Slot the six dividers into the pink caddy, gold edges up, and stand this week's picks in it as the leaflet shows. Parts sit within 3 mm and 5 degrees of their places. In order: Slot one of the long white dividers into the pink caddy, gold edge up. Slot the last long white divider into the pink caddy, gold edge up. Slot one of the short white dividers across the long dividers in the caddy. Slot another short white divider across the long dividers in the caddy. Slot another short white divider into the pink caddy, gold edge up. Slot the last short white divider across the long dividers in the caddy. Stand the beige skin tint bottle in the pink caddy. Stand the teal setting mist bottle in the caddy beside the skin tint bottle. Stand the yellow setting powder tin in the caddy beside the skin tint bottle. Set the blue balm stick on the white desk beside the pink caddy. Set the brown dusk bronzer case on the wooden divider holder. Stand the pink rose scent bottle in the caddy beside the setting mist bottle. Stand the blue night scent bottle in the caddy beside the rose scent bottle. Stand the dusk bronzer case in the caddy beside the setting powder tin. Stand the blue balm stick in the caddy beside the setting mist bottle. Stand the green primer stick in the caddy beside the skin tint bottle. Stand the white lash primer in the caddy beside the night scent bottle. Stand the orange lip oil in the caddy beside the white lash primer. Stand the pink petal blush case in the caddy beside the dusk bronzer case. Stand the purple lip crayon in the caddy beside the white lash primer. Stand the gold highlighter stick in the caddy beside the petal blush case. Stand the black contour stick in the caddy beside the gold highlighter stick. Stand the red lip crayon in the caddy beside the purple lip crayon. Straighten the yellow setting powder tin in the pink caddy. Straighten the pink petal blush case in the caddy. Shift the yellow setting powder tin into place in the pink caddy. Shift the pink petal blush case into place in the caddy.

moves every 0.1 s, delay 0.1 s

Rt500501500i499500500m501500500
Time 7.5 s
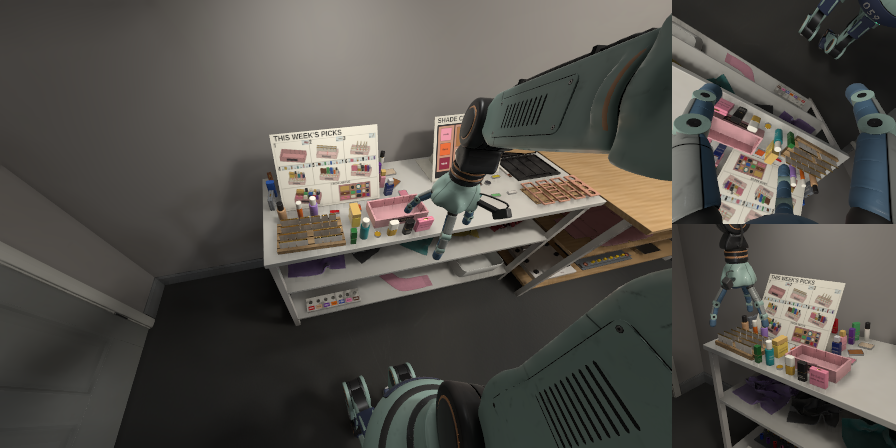C550 R557607339500600500403500474142t500418647i571541647m429541647e543508261

R490500505500504500500t500512500i490494500m510494500
R475500513500510500500
R462500520500515500500t500510499i491495499m509495499
R456500524500518500500t500507499i491495499m509495499
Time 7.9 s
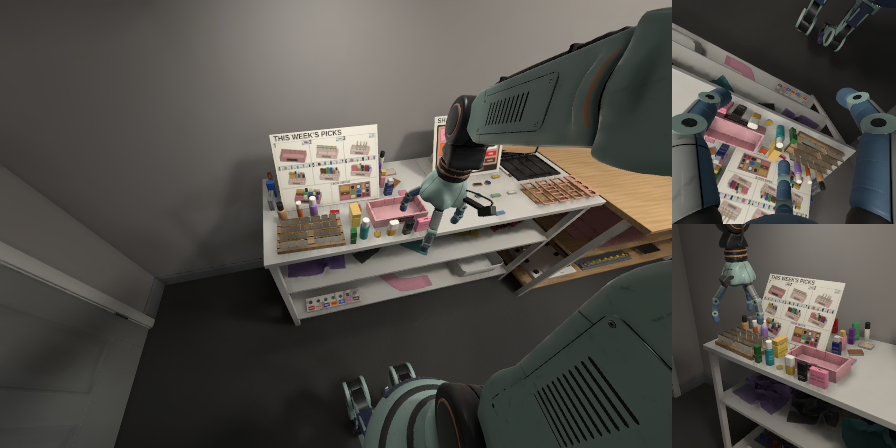C550 R549607343500600500401500484125t500429647i561535647m439535647e543508262

R453500525500519500500t500506500i490495500m510495500
R451500526500520501500t500505500i490494500m510494500
R451500526501520501500t500506500i489494500m511494500
R452500526501520501500t500507500i490494500m510494500
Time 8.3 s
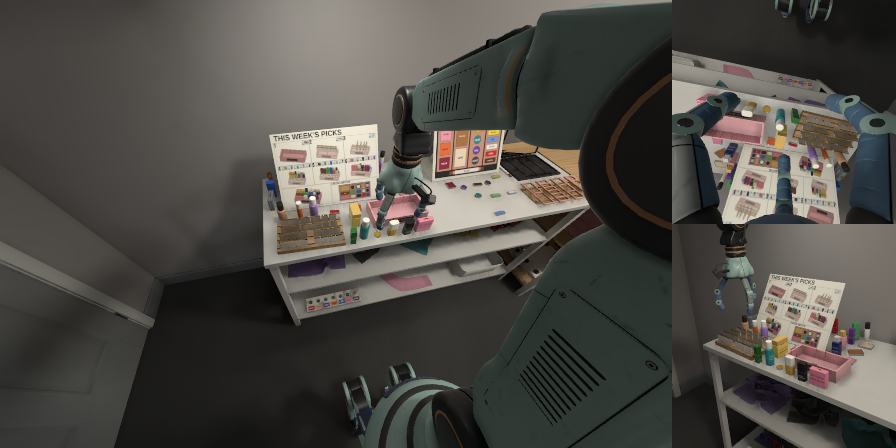C550 R529607354501600500401501513103t500437647i550529647m450529647e542511272

R452500525500519501500t500508500i490494500m510494500
R451500526500519501500t500509500i490494500m510494500
R451500526501520501500t500509500i490494500m510494500
R452500525501520501500t500509500i490494500m510494500
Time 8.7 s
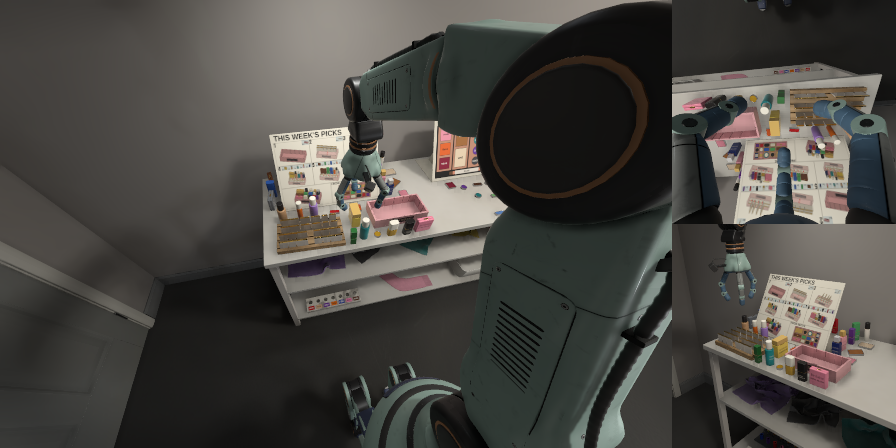C550 R507607365501600500409501541077t500447646i538522647m462522647e535516285

R452500526500520501500t500511500i490494500m510494500
R452500526500519500500t500512500i489494500m511494500
R453504525501519500500t500512500i489494500m511494500
R453510524501520501500t500512500i490494500m510494500
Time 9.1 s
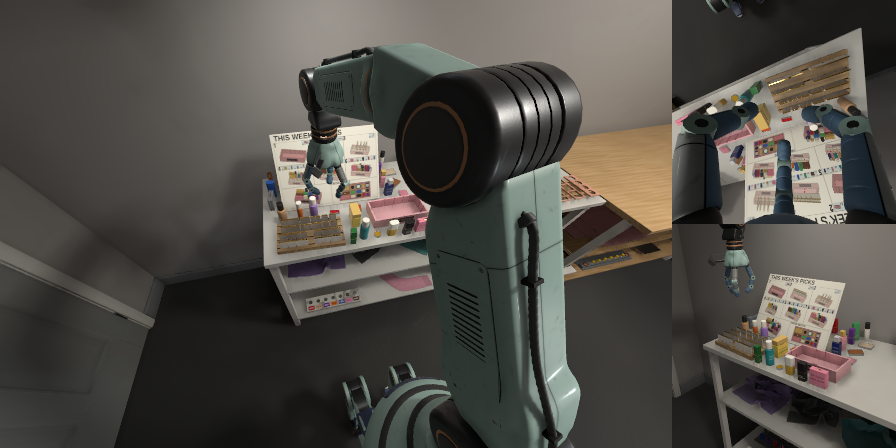C550 R486607376501600500425501566050t500461647i526515647m474515647e525526298

R459521522501520501500t500512500i495497500m505497500
R466533520501519501500t500512500i496498500m504498500
R476543514500519501500t500503499i494497498m506497498
R487550508500519500500t500512494i481489490m519489490
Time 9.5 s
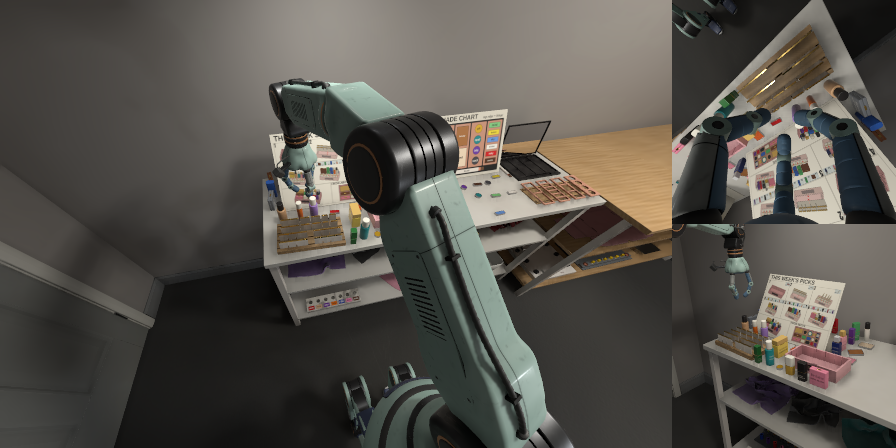C550 R469618385500600500448501585028t500476647i518511647m482511647e514540309

R495554504501520500500t500505499i495497498m505497498
R499553501501519501500t500513496i488493493m512493493
R500545500501516501500t500498503i510506505m490506505
R500532500501511500500
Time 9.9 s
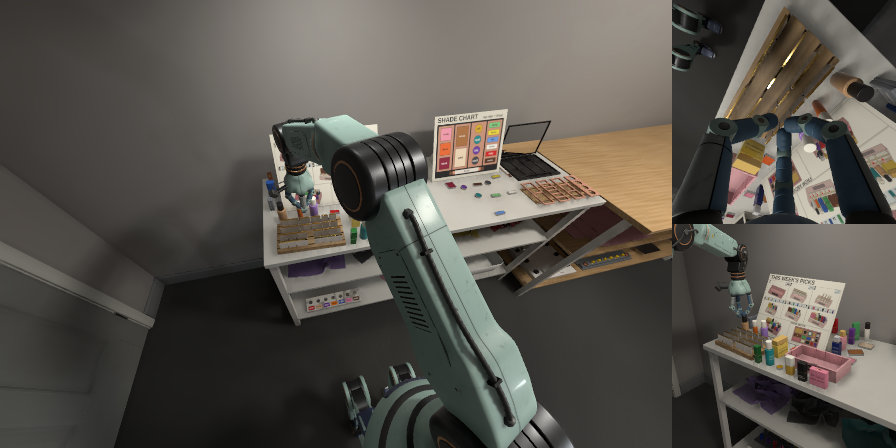C550 R467641386500600499474501597004t500486643i507504641m493504641e509549315

R500519500500507500500
R500509500
hold
hold
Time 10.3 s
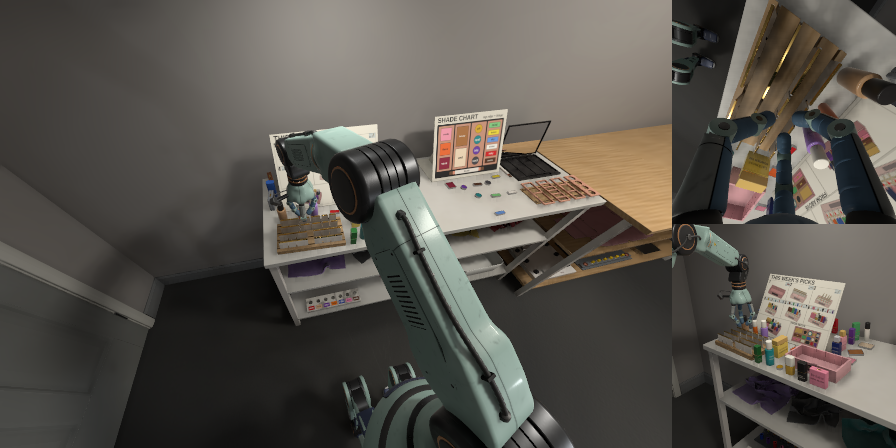C550 R467648386500600500483501599023t500480646i517510646m483510646e508553317

hold
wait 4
R500512500
R500523501
R499526501
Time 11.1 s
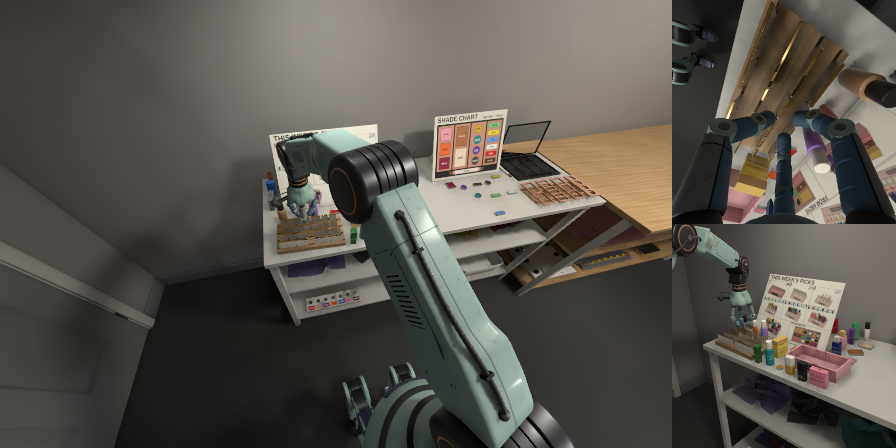C550 R467652386500600500483500599024t500480646i517510647m483510647e508554317

R499523501
R500518500
R500513500
R500507500
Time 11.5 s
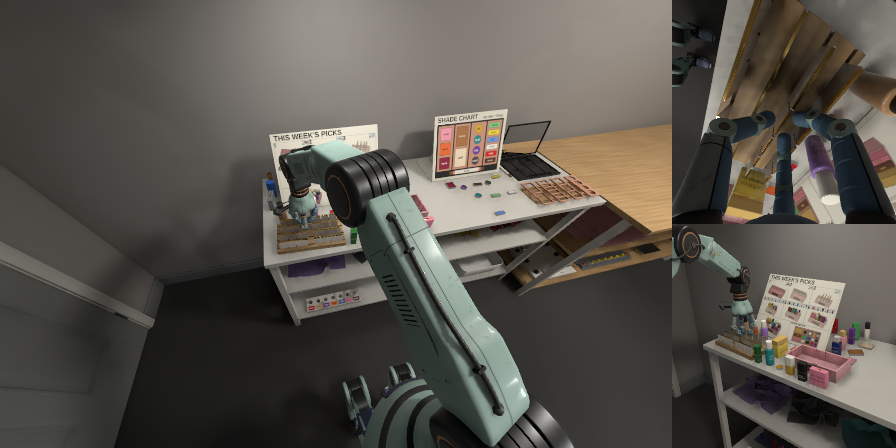C550 R467661386500600500483501599024t500480646i517510647m483510647e507559319

hold
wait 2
Rt500504500i496497500m504497500
hold
Rt500504500i496497500m504497500
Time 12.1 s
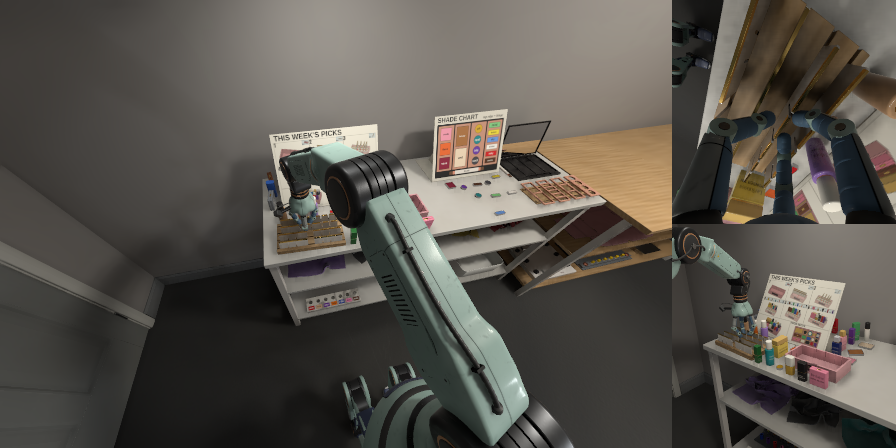C550 R467662386500600500483500599022t500481646i516510647m484510647e507559320

Rt500504500i495497500m505497500
Rt500504500i495498500m505498500
Rt500504501i495498500m505498500
Rt500504501i495497500m505497500
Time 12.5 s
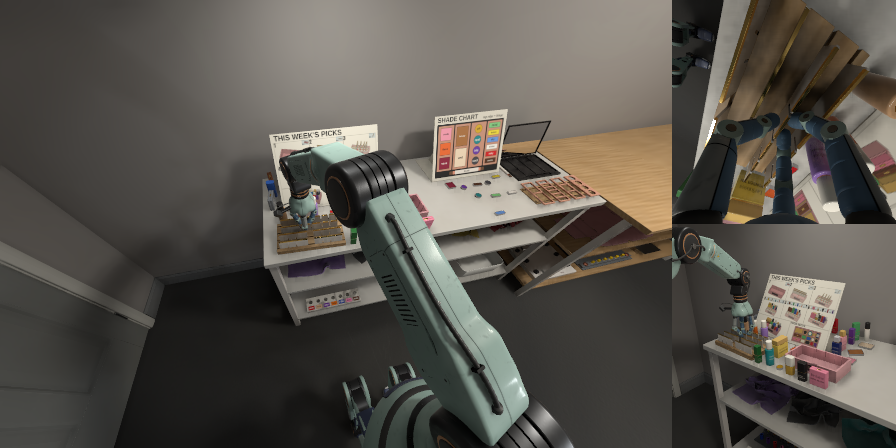C550 R467662386500600500483500599010t500486646i511506647m489506647e507559320

Rt500505500i495497500m505497500
Rt500502499i499499499
Rt500505497i495497496m505497496
Rt500508495i491494493m508494493
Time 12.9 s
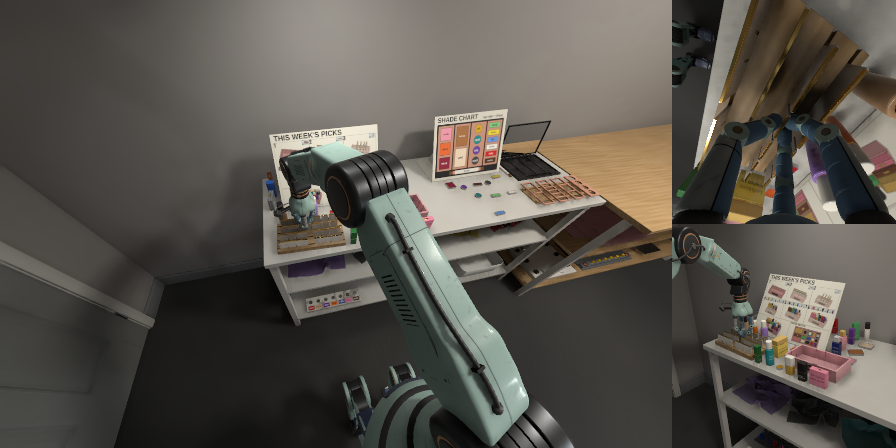C550 R466662386500600500483500599003t500489648i507505648m493505648e507559320

Rt500510495i489493493m510493492
R500491500
R501476500
R505462501
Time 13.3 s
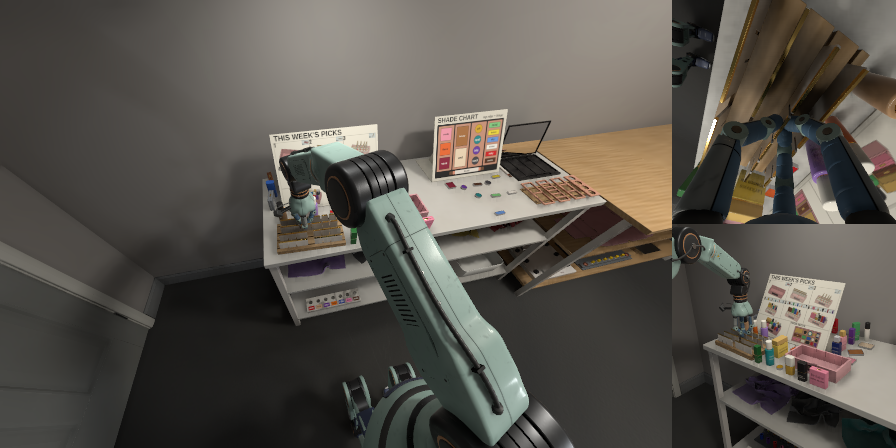C550 R467661386500600500483500599001t500490646i506504646m494504646e507559319

R513456502
R523458505500499500500
R534467507
R542478509
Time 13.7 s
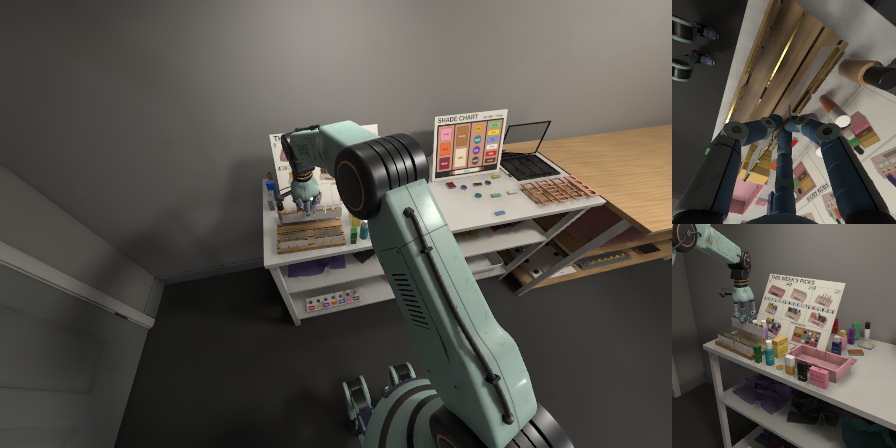C550 R472643388500600500482500598001t500490646i506504646m494504646e512549316

R547487510
R549495511500499500500
R550499511
R550500511
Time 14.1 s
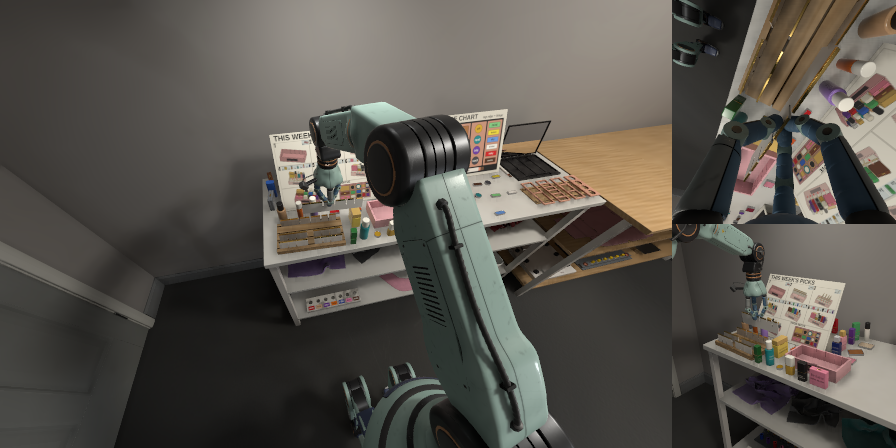C550 R489637391500600500482500598001t500490646i506504646m494504646e521543316

R549500511500499499500
R549500511
R549500511
R550500512
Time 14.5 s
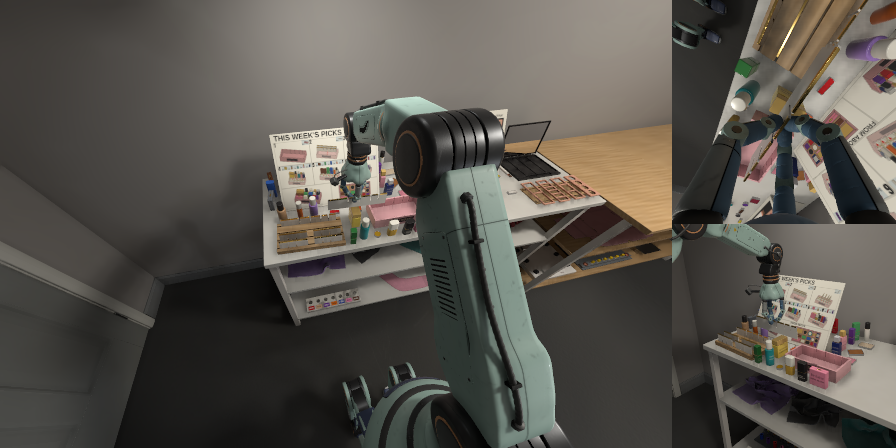C550 R513637397500600500480500598001t500490646i506504646m494504646e531542317

R550500512
R549502511500499500500
R549504511
R546511510
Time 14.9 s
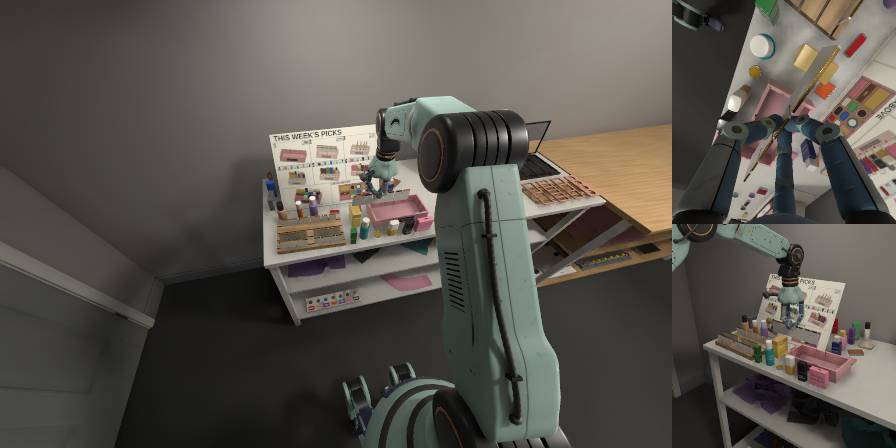C550 R535637402500600500479500598001t500490646i506504646m494504646e540544320

R541520509500499499500
R530523507
R516522504
R506517502
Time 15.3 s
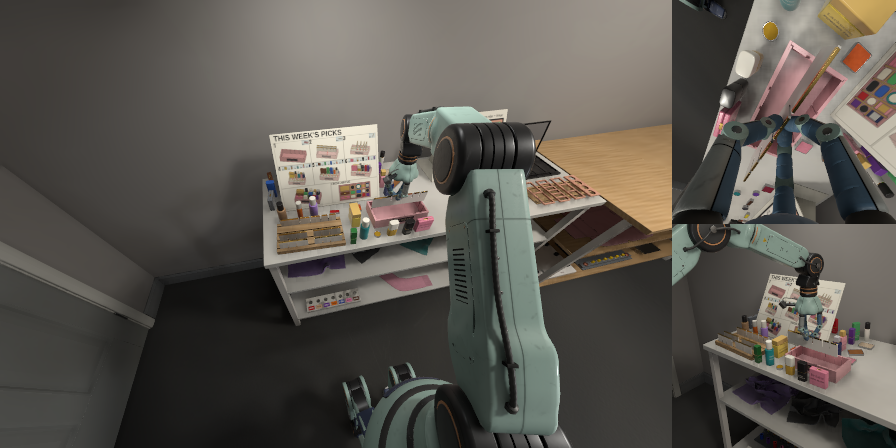C550 R552644406500600500478500598001t500490646i506504646m494504646e548550325

R502509501
R501503500
hold
hold
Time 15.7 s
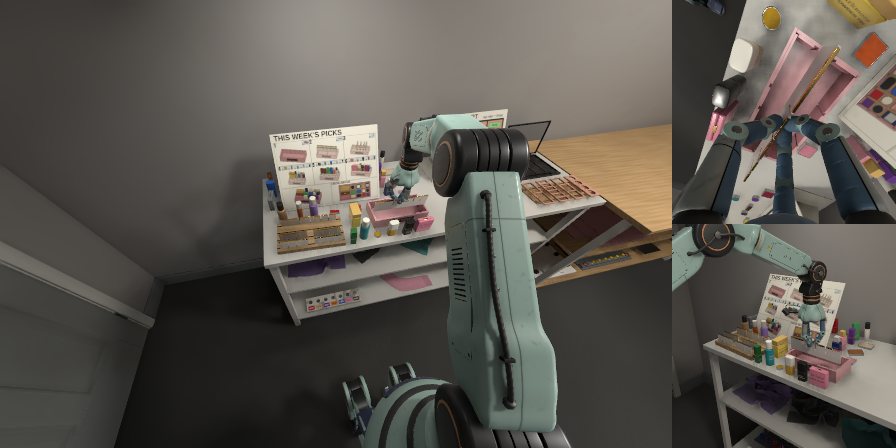C550 R554649407500600500478500598001t500490646i506504646m494504646e549552326

hold
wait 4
R500502500498499501500
R500503500496498503500
R500505500496499502500
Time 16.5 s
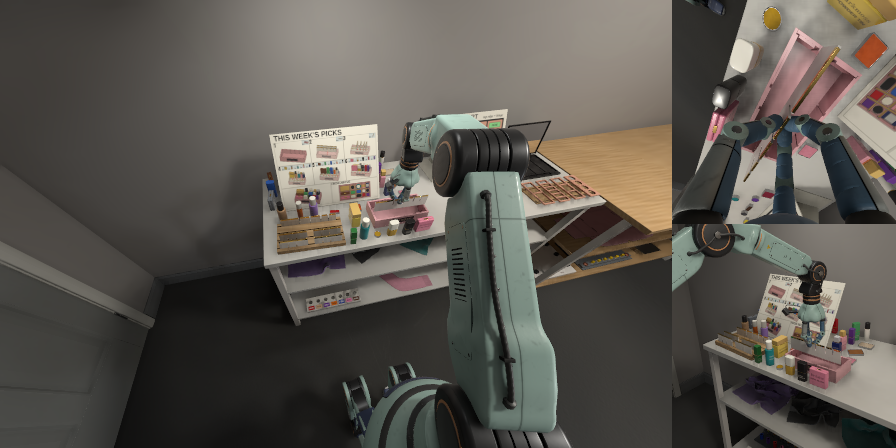C550 R554649407500600499478501597001t500490646i506504646m494504646e549553327

R500505500
R501503500
R502502500
R502502500
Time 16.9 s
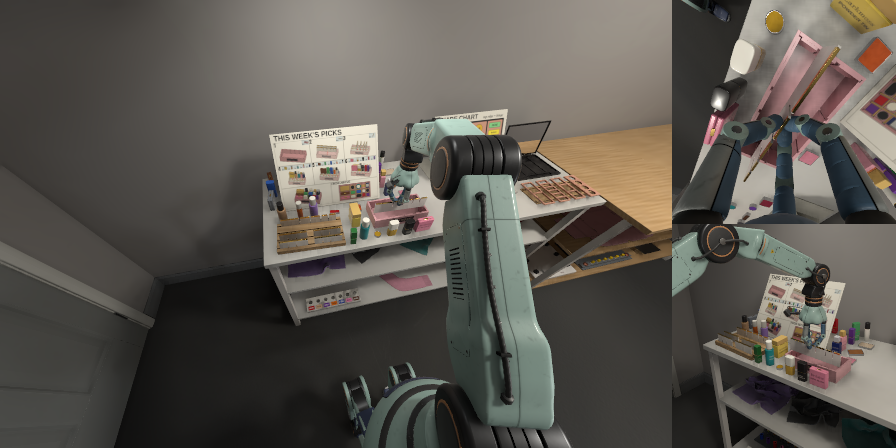C550 R554651406498600495477504597001t500490646i506504646m494504646e549556328

R502501501
R501502501501500499500
R500504500501500498500
R499505499500500497500
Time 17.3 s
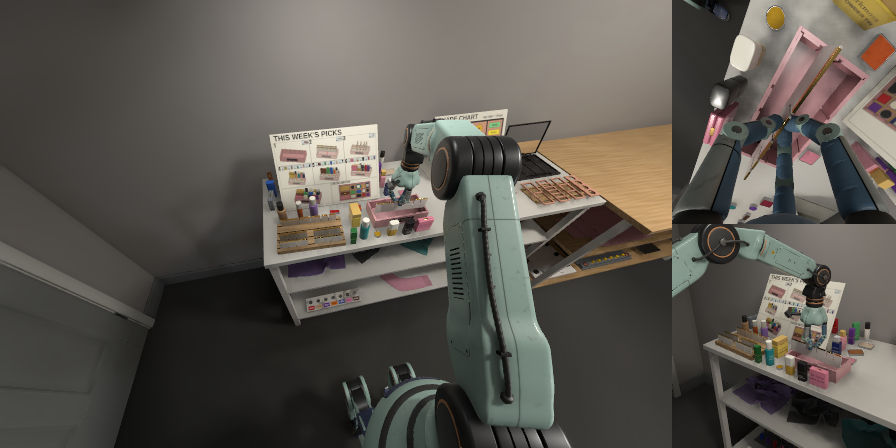C550 R555652407499600496477503597001t500490646i506504646m494504646e550556328

R499506500500500497500
R500512500
R500518500
R500520500
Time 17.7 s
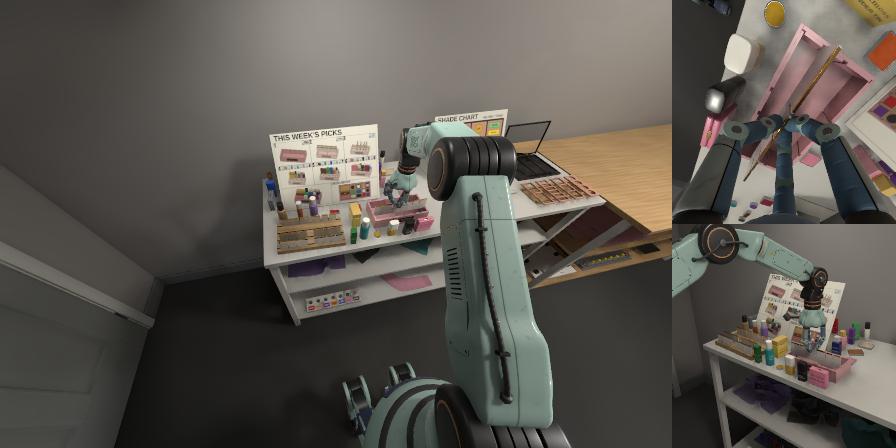C550 R555655406502600496477504597001t500490646i506504646m494504646e549557329

R500517501
R500510500
hold
hold
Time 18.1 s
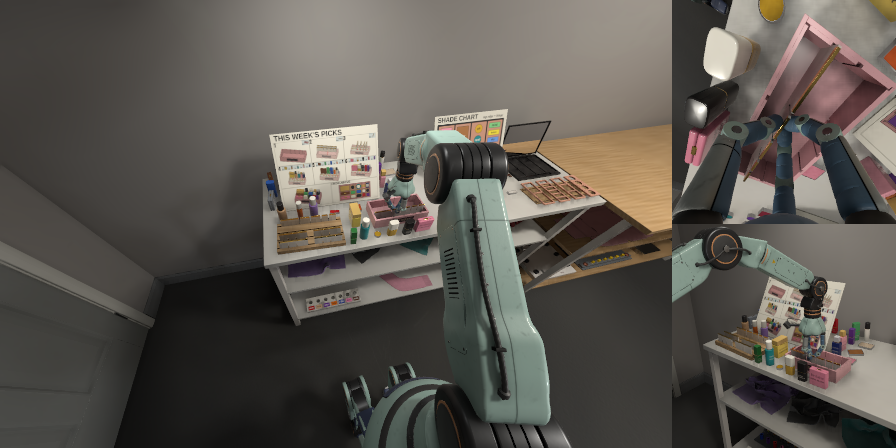C550 R555662406502600496477504597001t500490647i506504646m494504646e548560331

Rt500507497i493495496m507495496
Rt500502499i497498499m503498499
Rt500499500i501501500m499501500
Rt500497500i503501500m497501500
Rt500495500i504502500m496502500
Rt500493500i507503500m493503500
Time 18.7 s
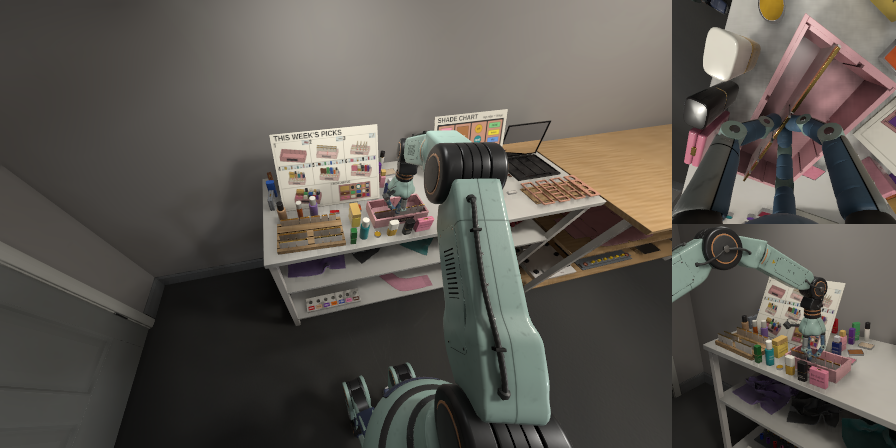C550 R555662406502600496477504597005t500487647i508506646m492506646e548560330

Rt500496500
hold
R500498500
R500491500
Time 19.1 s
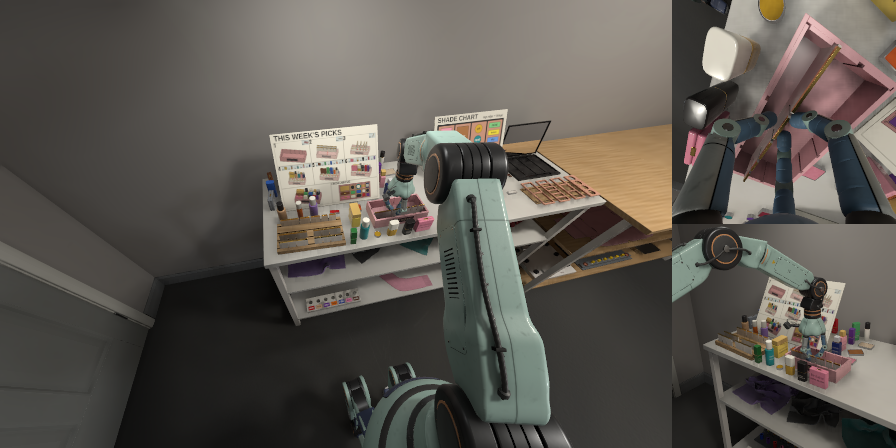C550 R555662406502600496477504597017t500482647i514508646m486508646e548560330

R500484500
R500483500
R500486500
R500492500
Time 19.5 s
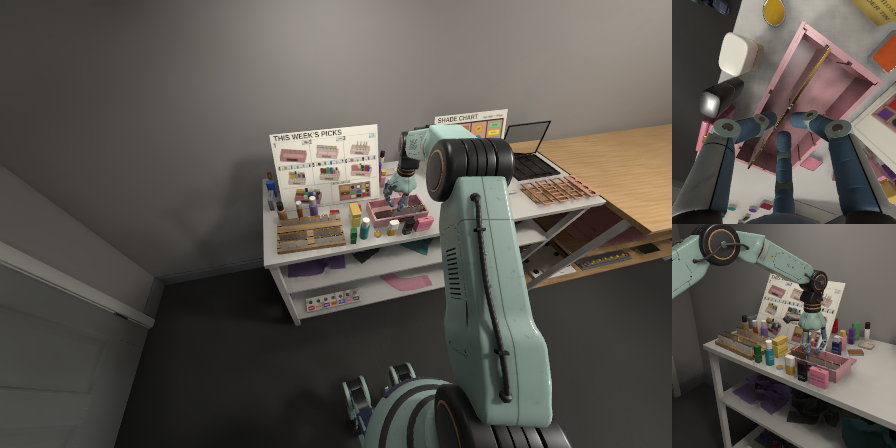C550 R555656406502600497477504597018t500482647i514509646m486509646e548558329

R500497500
hold
hold
R491487498t500498499i503502500m497502500
R479475497501501500500
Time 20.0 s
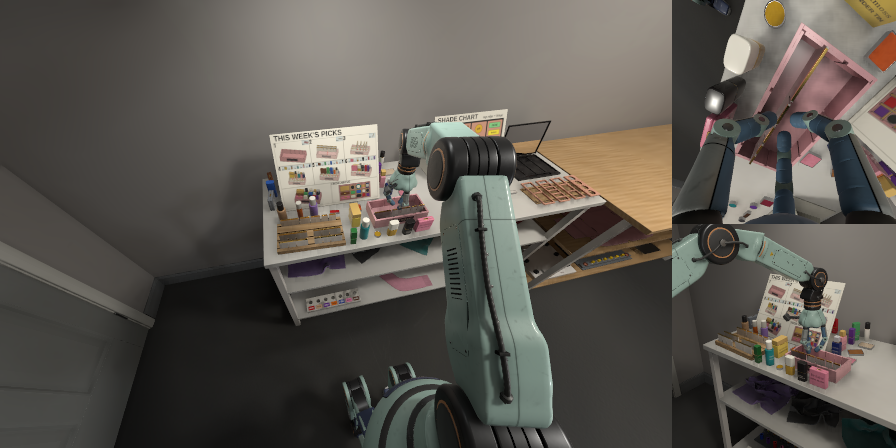C550 R555655406502600496477504597018t500482647i514509646m486509646e548557329

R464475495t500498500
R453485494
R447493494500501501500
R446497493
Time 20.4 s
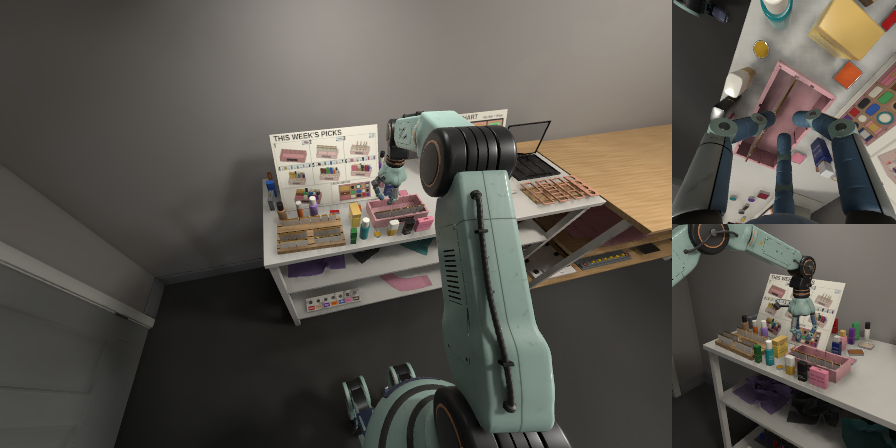C550 R540646405502600498478503597024t500480646i517510646m483510646e542551325

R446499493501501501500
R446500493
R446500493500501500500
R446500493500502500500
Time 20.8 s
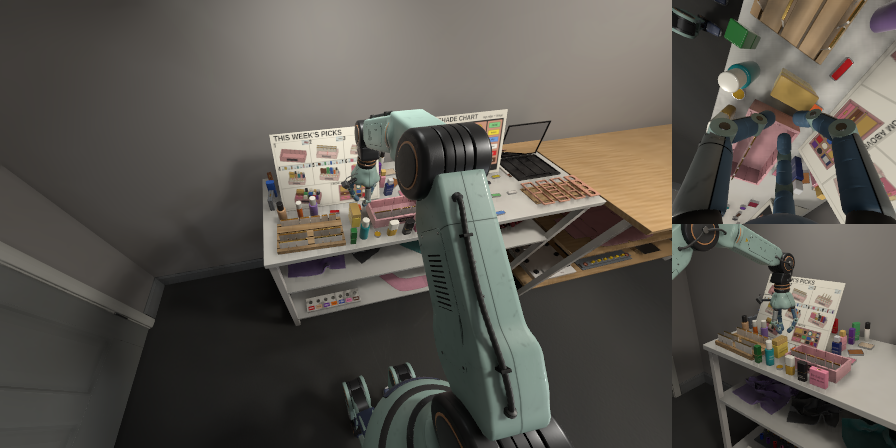C550 R517645401501600499479502598024t500480647i517510646m483510647e531549323

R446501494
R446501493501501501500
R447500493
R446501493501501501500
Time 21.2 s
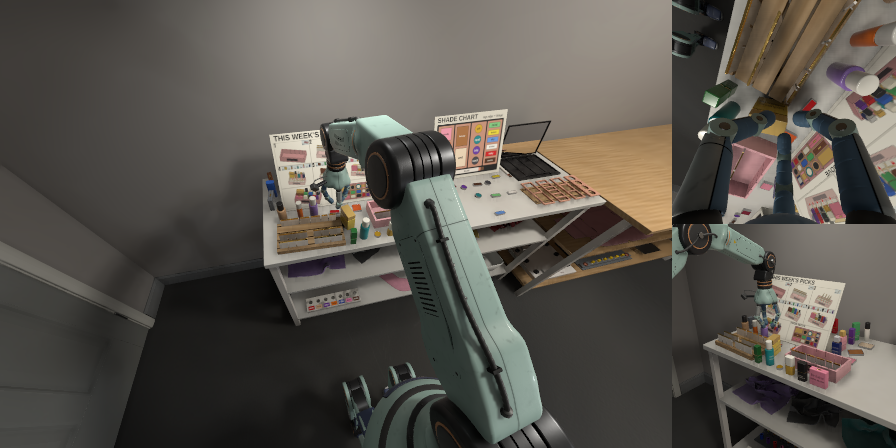C550 R493645398501600499481501598024t500480647i517510646m483510647e520552322

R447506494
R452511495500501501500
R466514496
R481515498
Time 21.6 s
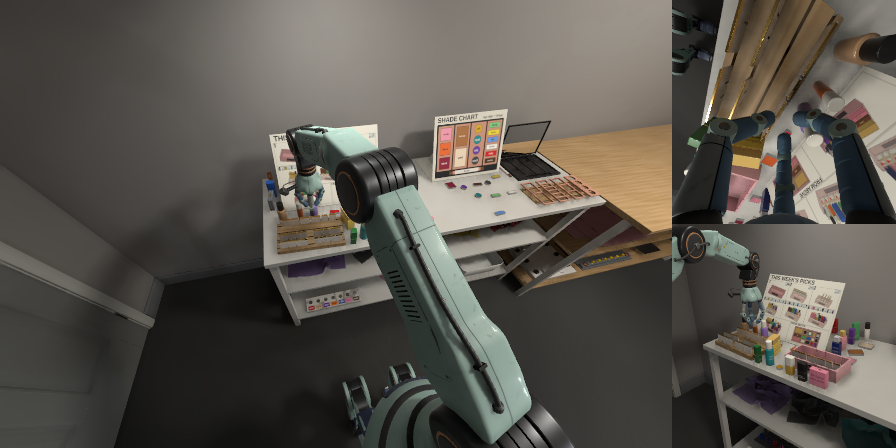C550 R473647396501600500482501598024t500480647i517510646m483510647e509560322

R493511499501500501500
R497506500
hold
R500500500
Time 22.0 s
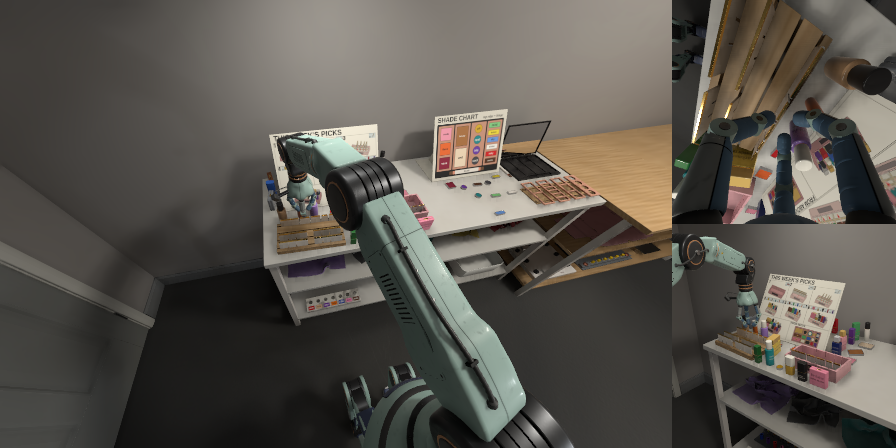C550 R465652395500600500483500599024t500480647i517510646m483510647e506564322

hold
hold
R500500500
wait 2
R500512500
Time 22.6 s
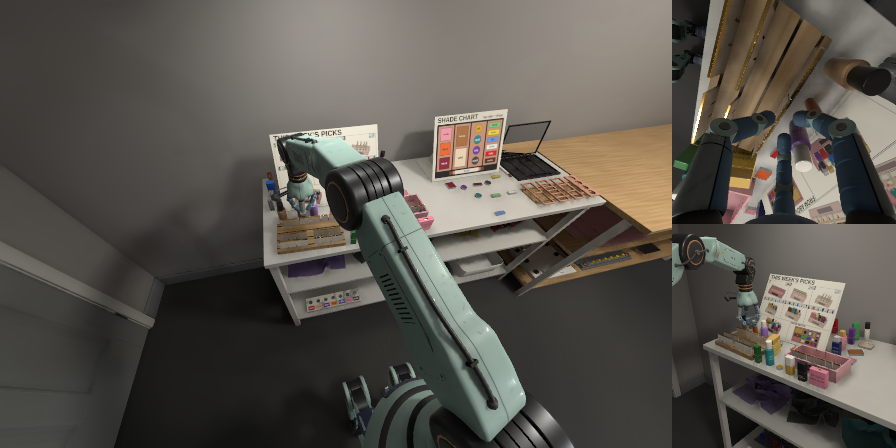C550 R465653395500600500483500599024t500480647i517510646m483510647e506564322

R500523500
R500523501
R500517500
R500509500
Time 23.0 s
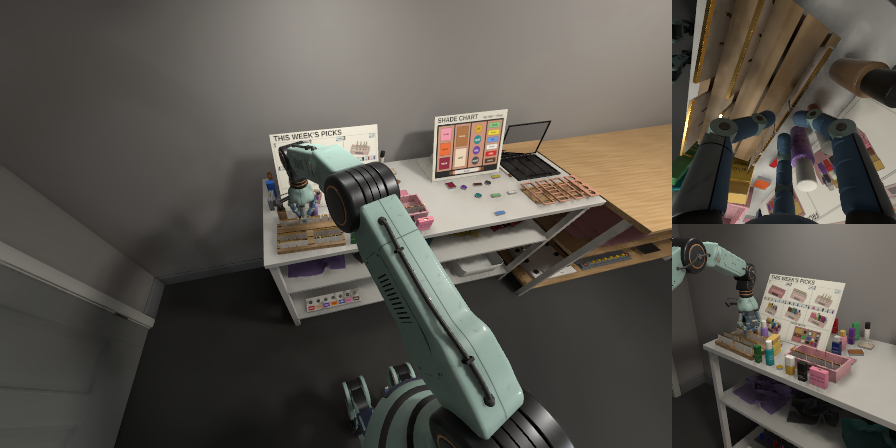C550 R465660395500600500483500599024t500480647i517510646m483510647e506567323

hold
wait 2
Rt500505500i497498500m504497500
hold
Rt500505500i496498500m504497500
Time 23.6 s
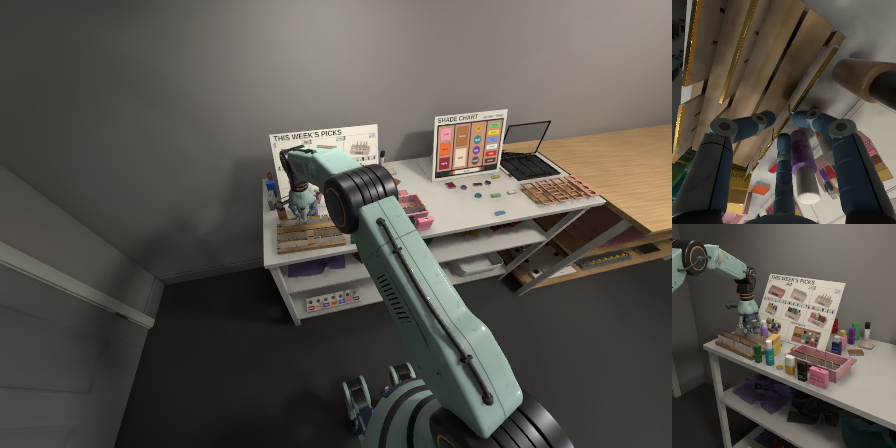C550 R465662395500600500483500599023t500481647i517510646m483510647e506568324

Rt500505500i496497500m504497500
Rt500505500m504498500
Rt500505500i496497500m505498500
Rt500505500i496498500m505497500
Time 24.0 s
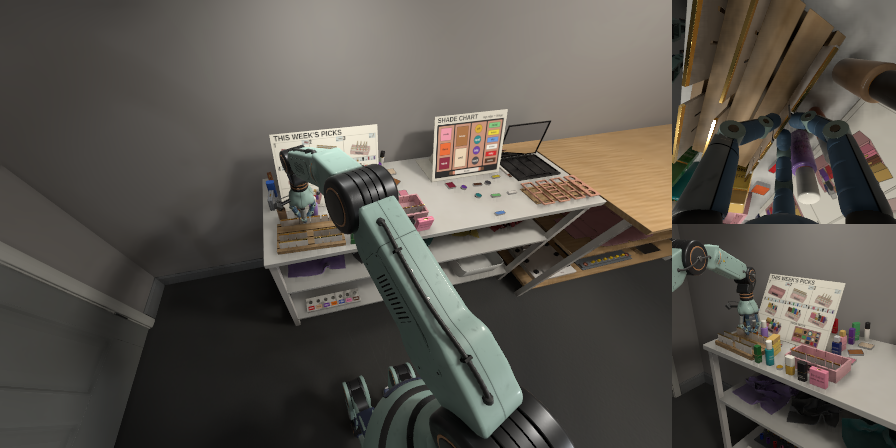C550 R465662395500600500483500599012t500487647i513508646m488507647e506568324

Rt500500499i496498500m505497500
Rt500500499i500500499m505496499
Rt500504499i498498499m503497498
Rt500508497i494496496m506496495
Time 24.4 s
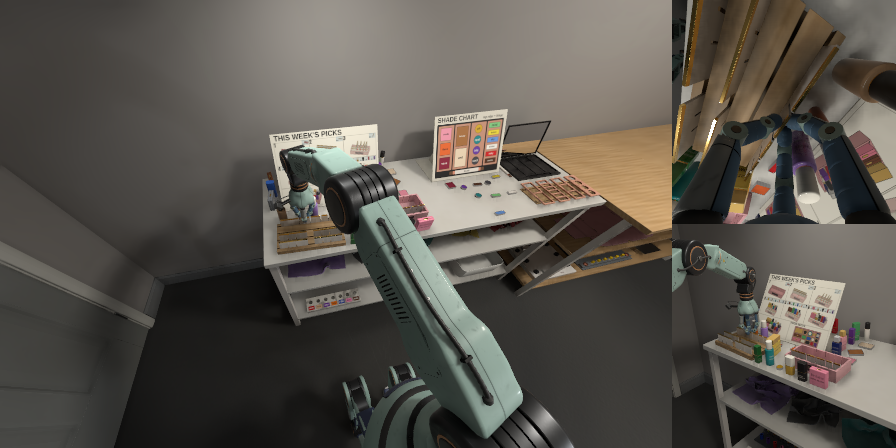C550 R465662395500600500483500599005t500488647i509506647m492505648e506568324

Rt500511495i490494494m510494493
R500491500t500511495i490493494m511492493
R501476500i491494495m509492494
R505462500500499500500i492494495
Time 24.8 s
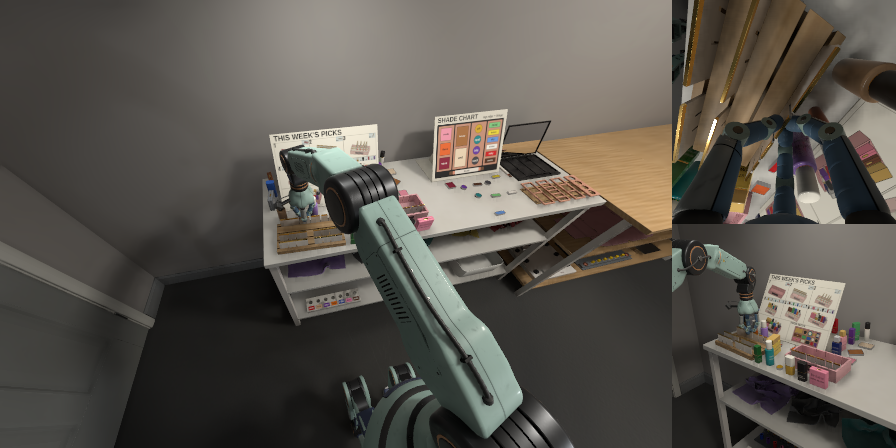C550 R465661395500600500483500599001t500491647i507505645m494505646e506568323

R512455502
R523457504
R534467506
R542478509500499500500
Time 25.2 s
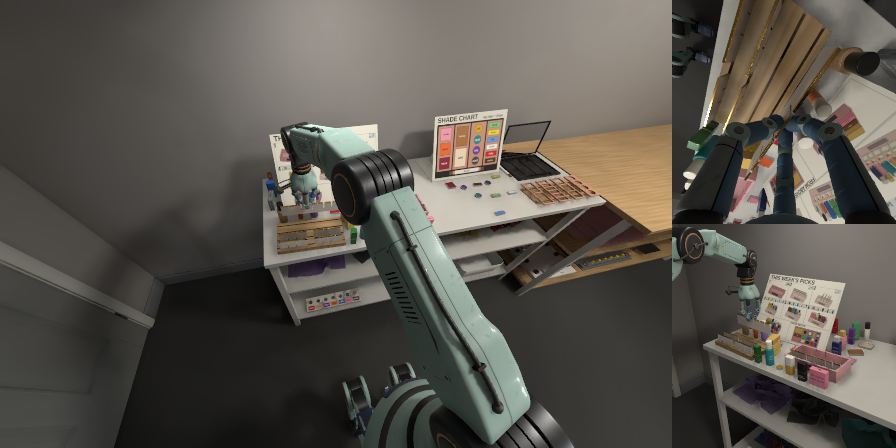C550 R470643396500600500482499598001t500491647i507505645m494505646e510558321

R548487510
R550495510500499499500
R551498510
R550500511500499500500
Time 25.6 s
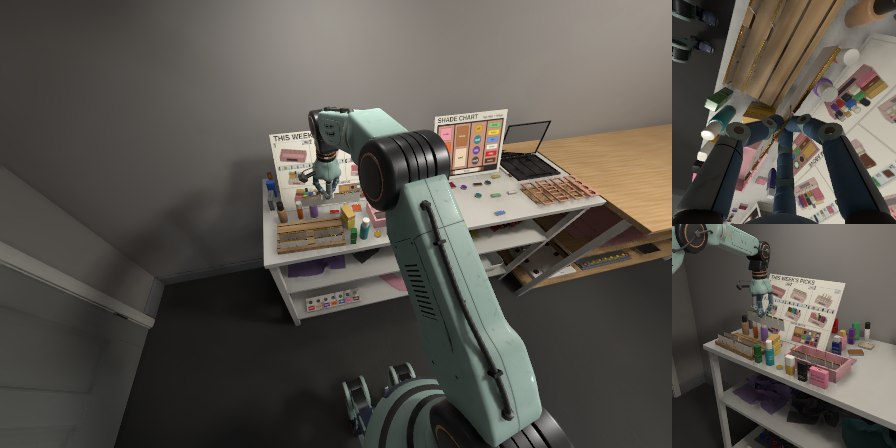C550 R487637399499600501481499598001t500491647i507505645m494505646e520551321

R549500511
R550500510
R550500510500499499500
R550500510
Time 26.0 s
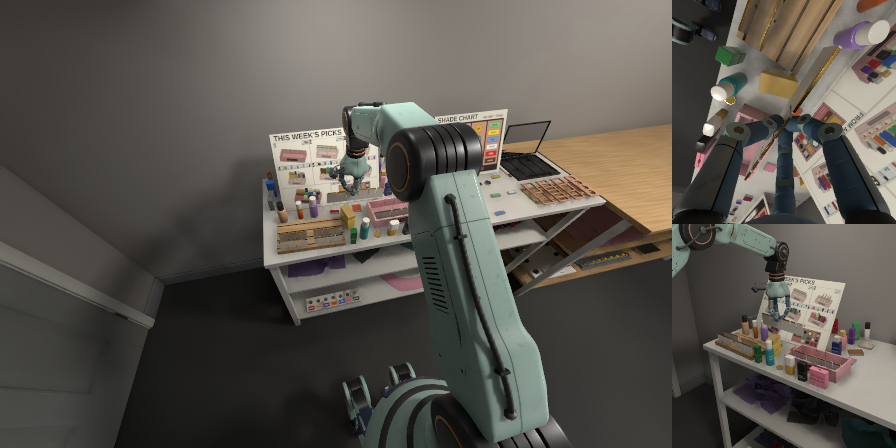C550 R512636405499600501480499598001t500491647i507505645m494505646e530549322

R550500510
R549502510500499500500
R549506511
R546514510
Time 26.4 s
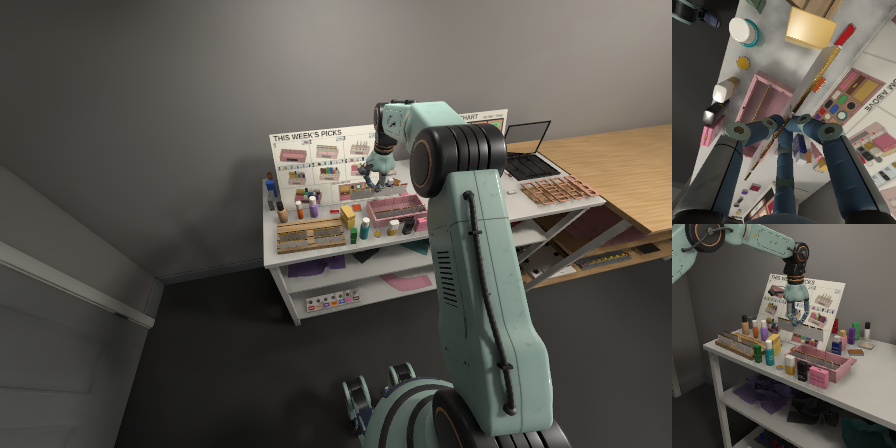C550 R532636409500600501479499598001t500491647i507505645m494505646e540550325

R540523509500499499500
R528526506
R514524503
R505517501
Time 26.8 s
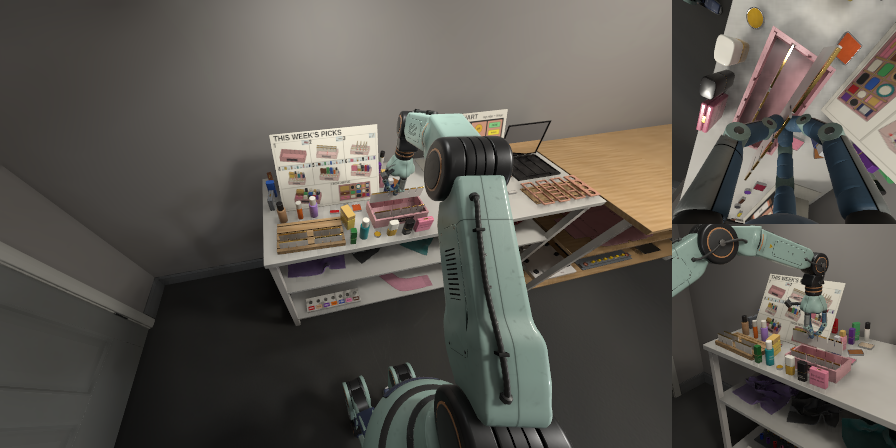C550 R550644413500600500477500597001t500491647i507505645m494505646e547557329

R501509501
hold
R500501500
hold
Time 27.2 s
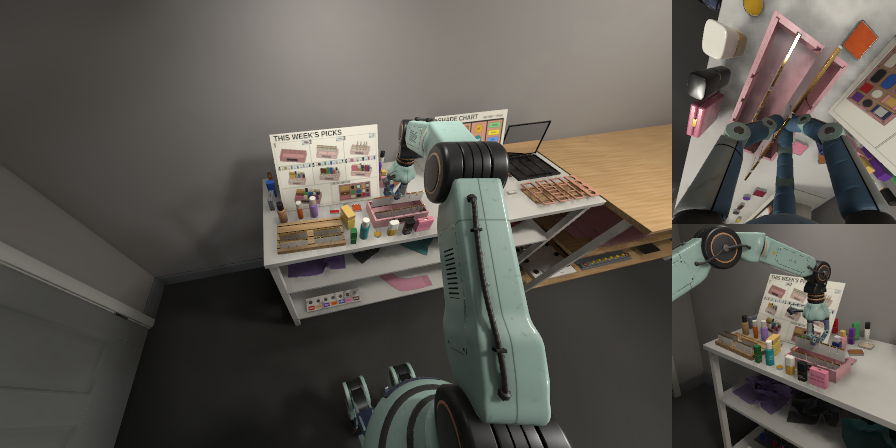C550 R553650413500600500477500597001t500491647i507505645m494505646e548560330

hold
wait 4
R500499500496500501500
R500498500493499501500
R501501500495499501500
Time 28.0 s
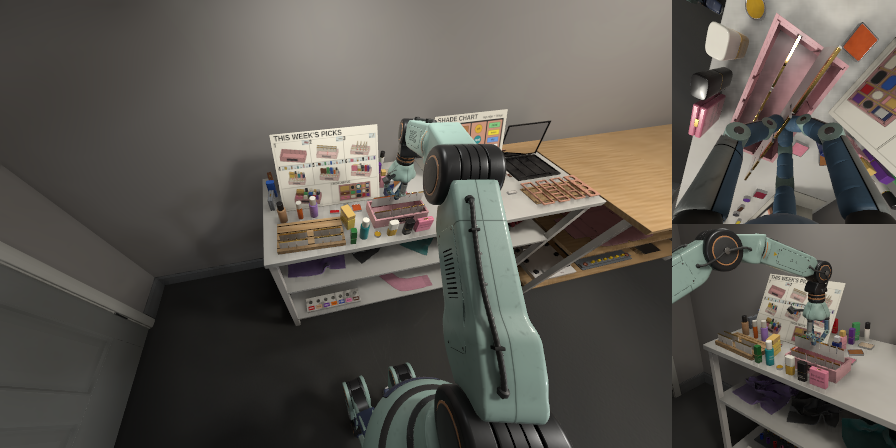C550 R553650413500600497477503597001t500491647i507505645m494505646e548561331

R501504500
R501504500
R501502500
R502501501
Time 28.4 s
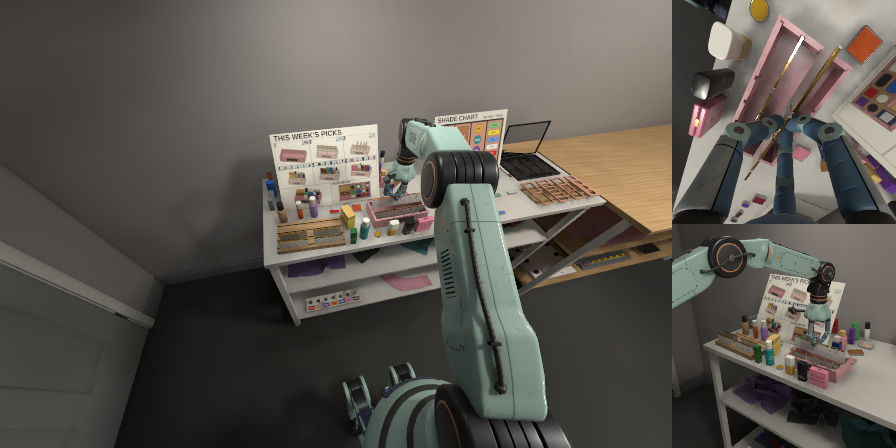C550 R553651413499600494476506597001t500491647i507505645m494505646e549566333

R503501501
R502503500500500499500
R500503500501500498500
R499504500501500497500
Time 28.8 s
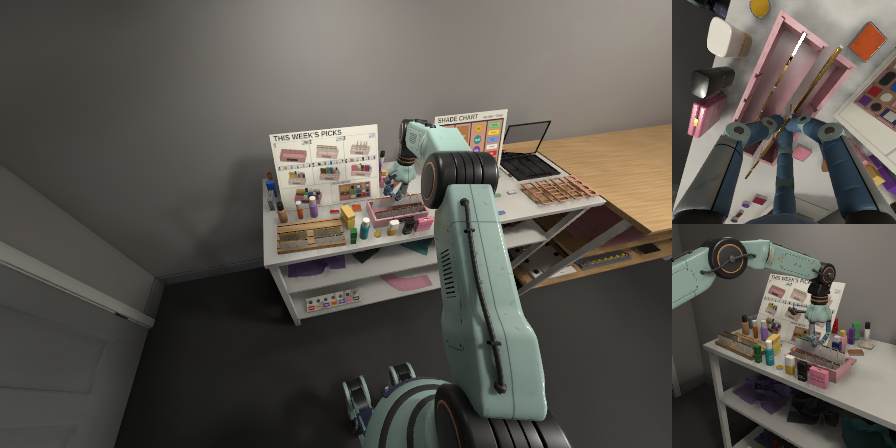C550 R554652413500600494476506597001t500491647i507505645m495505646e549566333

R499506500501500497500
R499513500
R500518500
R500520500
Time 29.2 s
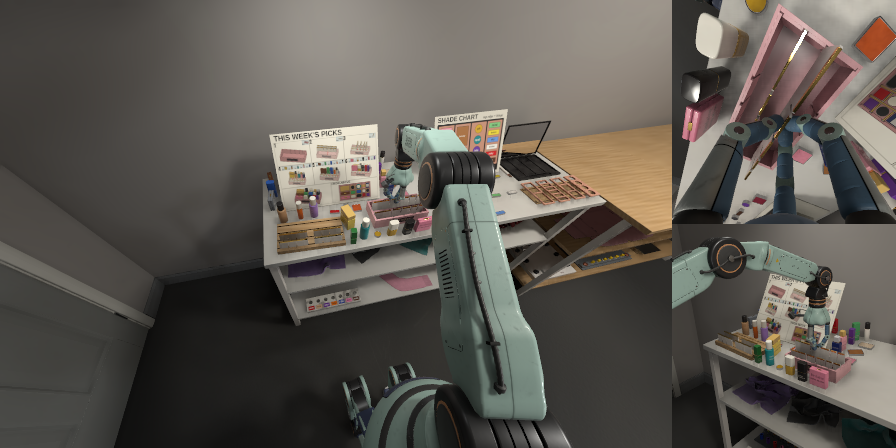C550 R553655413503600495477505597001t500491647i507505645m495505646e548566333

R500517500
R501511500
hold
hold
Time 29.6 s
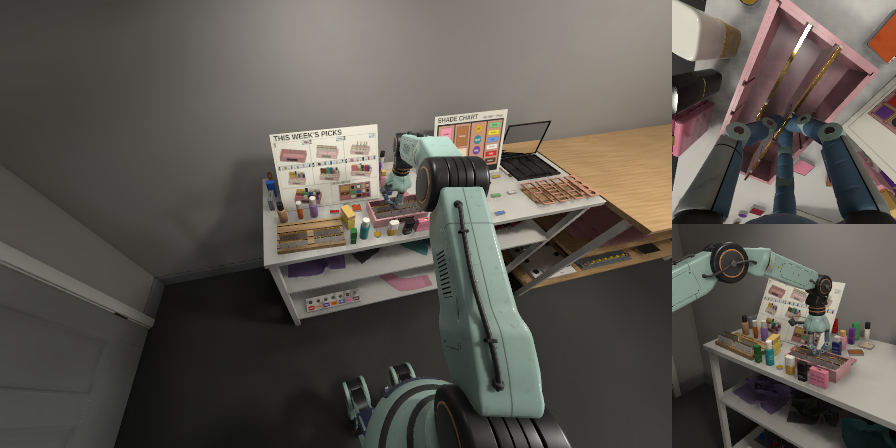C550 R553662413503600495477506597001t500491647i507505645m495505646e548569334

hold
Rt500505498i496497498m505496497
Rt500499500i499500500m501500500
Rt500498500i502501500m498501500
Rt500496500i504502500m496502500
R500500500t500495500m494502500
Rt500496499i504501500m494502500
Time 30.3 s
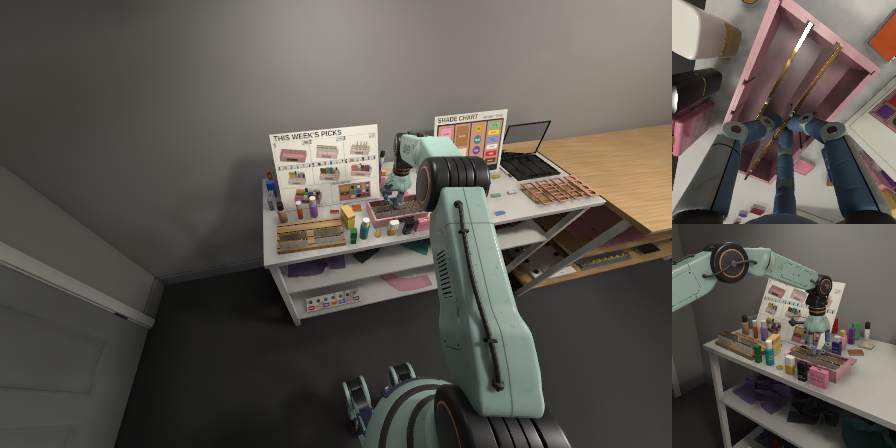C550 R553662413503600495477505597006t500488647i509507646m493507646e548569334

Rm496501500
Ri502500500m498500500
R500495500i501500501
R500487500
